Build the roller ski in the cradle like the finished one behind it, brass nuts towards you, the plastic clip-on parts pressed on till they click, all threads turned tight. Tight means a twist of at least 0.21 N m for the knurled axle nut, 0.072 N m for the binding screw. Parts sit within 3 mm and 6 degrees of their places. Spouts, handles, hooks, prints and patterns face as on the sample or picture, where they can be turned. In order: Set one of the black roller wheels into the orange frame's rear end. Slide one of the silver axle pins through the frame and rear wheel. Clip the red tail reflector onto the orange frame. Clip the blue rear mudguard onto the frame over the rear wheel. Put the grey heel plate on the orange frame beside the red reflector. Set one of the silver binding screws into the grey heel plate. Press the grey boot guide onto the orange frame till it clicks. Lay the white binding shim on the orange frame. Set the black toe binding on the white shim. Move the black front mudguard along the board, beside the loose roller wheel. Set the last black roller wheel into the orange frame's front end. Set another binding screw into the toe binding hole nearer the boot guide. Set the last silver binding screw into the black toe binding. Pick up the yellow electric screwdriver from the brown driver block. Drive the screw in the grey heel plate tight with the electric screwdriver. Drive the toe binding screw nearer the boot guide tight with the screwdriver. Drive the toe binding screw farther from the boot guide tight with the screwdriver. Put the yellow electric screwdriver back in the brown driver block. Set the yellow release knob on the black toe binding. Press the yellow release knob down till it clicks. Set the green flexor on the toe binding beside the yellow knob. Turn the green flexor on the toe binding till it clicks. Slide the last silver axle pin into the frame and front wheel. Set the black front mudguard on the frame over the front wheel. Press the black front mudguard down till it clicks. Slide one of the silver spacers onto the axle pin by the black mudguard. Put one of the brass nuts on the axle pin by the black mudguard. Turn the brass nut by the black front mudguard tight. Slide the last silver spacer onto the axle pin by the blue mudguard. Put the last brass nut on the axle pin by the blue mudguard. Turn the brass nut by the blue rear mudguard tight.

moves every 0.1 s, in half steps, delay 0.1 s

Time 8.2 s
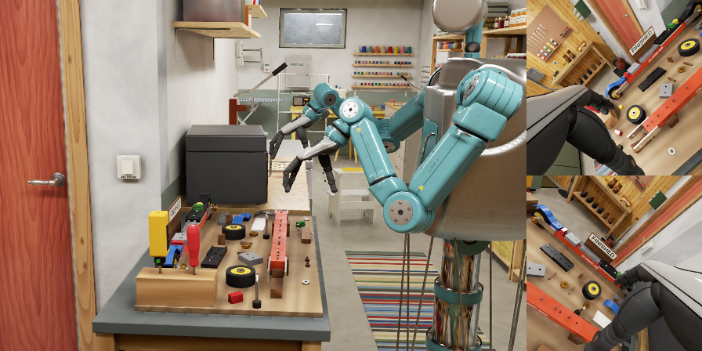C512 R525577690500600500401500512096t515488623i521606624m504606625e606564715 L533581597500600500599500488096t515512623i521394624m504394625e584584552

hold
R500492500 L499496496501502503500
R500480500 L497488489504504506500e494500479
R500456500 L493476477511508510500e488498452
R500432500 L489464463516514516500e483494423
R501414498 L488456454519518519500e486488403
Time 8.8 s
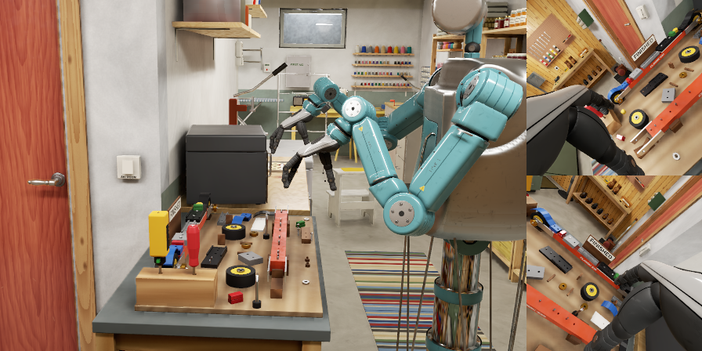C512 R525571690500600500401500512096t515488623i521606624m504606625e604562716 L531577594495600505598506484096t515512623i521394624m504394625e583584547

R501408498 L487452449522520522500e498488398
R498406499e461434517 L487450449522520522500e514492412
R500406500e473412531 L487450449522520522500
R501406503e480408529 L487450449522518522500
R502410501e481416519 L487452449522518522500
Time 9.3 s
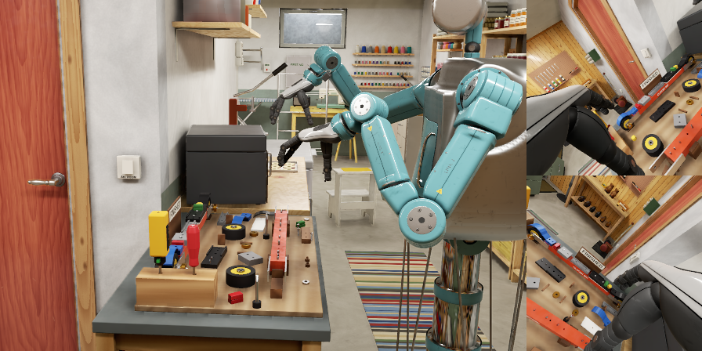C512 R524547690500600500401500512096t515488623i521606624m504606625e595547719 L527564582478594527591530470096t515512623i521394624m504394625e584582524

R500426500e486430512 L487452449522520522500
R500450500e496450511 L485452449522520522500
R500474500e498468506 L485452451519516519500
R499490502 L485450451514514515500
L483448450504506508500
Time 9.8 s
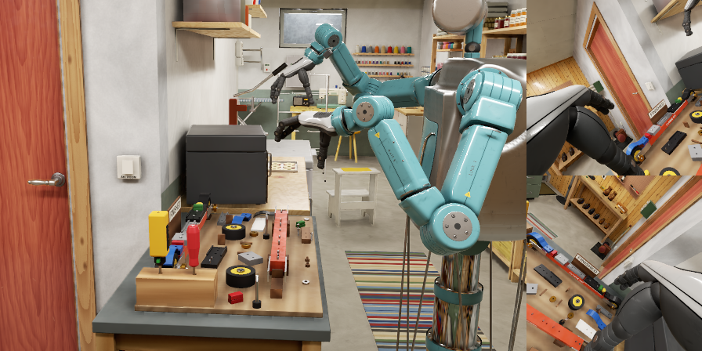C512 R525532690500600500401500512096t515488623i521606624m504606625e592531723 L523551570468582548577552464096t515512623i521394624m504394625e593581509

L480444451490498497500
L480442453482494490500
L481442454479490487500
R500500500 L481442454477488486500
L480442451475488486500
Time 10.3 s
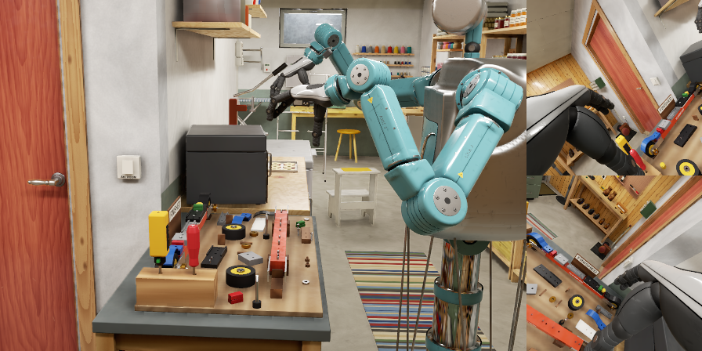C512 R524532690500600500401500512096t515488623i521606624m504606625e592531723 L518536556471588537581544461096t515512623i521394624m504394625e581567499

L480442451475490486500
L480442451477490486500
L481442454477490486500e469406479
L483444456478490489500e483400474
L485454461482490490500e493418477
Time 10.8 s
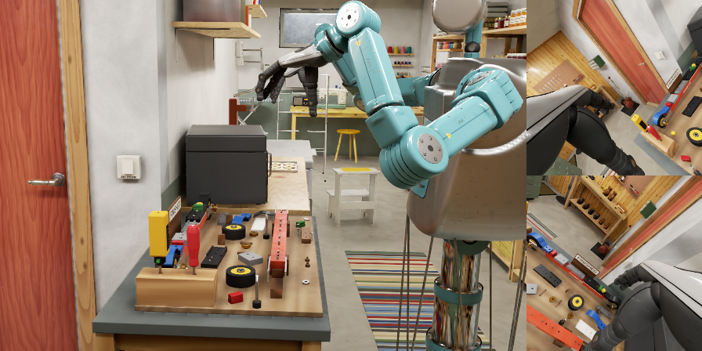C512 R524532690500600500401500512096t515488623i521606624m504606625e592530723 L514521543480597515589524461096t515512623i521394624m504394625e568542493

L490470473487492494500e496446488
L494484487e497472497
hold
L498498499500500500500
hold
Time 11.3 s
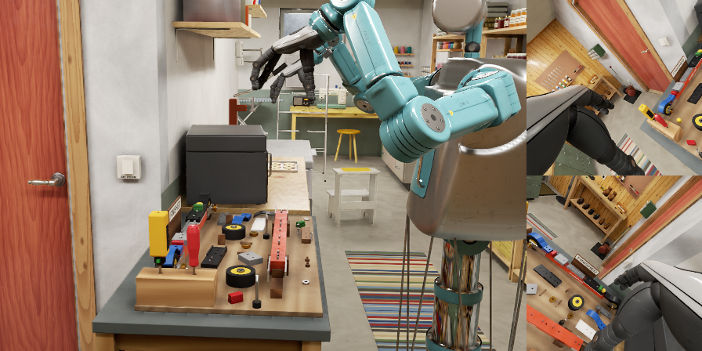C512 R525532690500600500401500512096t515488623i521606624m504606625e592530723 L512516538484599507592517464096t515512623i521394624m504394625e567530490

L500500500
B500500501
B500498506
B500496516
B499493527
B499491537
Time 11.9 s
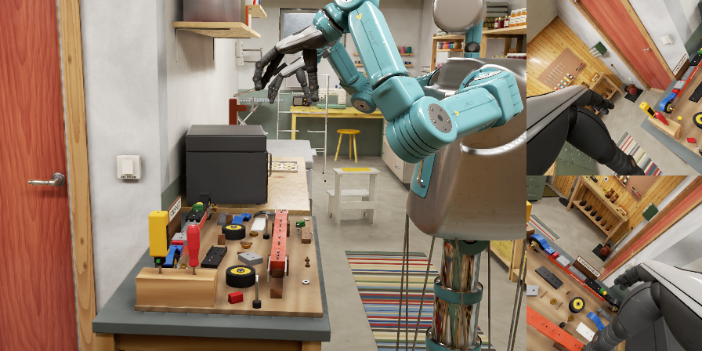C512 R522532688500600500400500509096t515488623i521606624m504606625e589531723 L514516535484599506593517467096t515512623i521394624m504394625e570530490

B499488547
B499486556
B499484563
B499482568
B499481573
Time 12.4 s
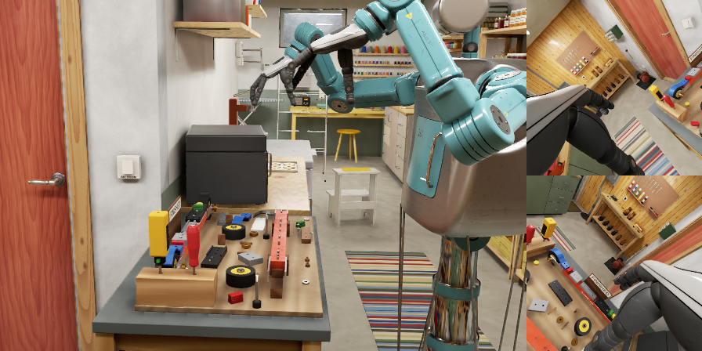C512 R508532670500600500401500488096t515488623i521606624m504606625e569530718 L531516519483598503598517486096t515512623i521394624m504394625e593530486

B500481576
B500480578
B499480578
B499481577
B499482574
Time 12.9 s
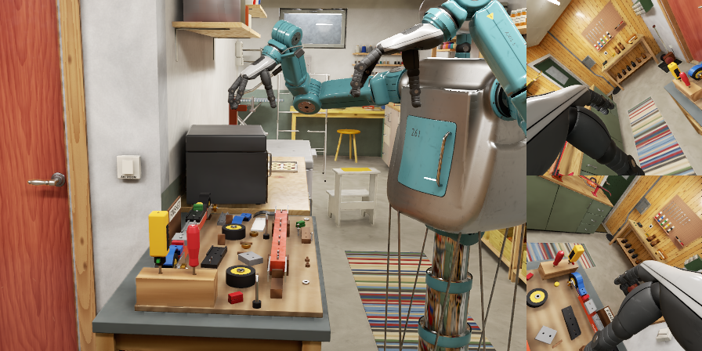C512 R494532641500600500408500460096t515488623i521606624m504606625e538530705 L560516503483598498597517515096t515512623i521394624m504394625e629530490

B499482569
B499484563
B500486556
B500488548
B499490539
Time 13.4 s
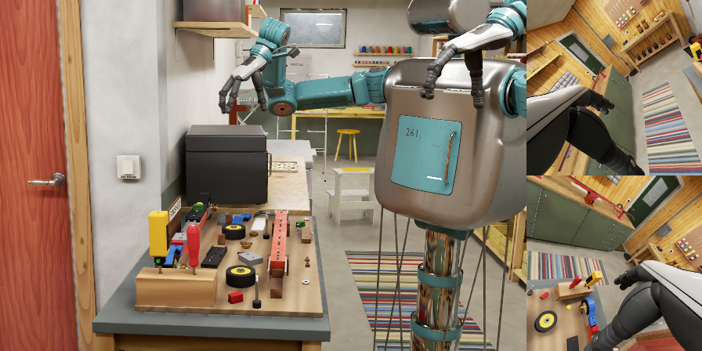C512 R490532615500600500421500439096t515488623i521606624m504606625e516530686 L587515497484598494591517538096t515512623i521394624m504394625e658530501

B499493529
B500495518
B500498508
hold
hold
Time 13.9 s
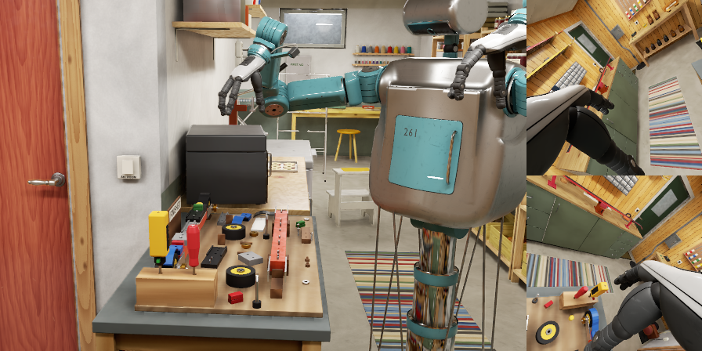C512 R489532606500600500426500433096t515488623i521606624m504606625e509530678 L596516496485598492587517545096t515512623i521394624m504394625e668530507

hold
hold
hold
hold
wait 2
R500504500 L500504500
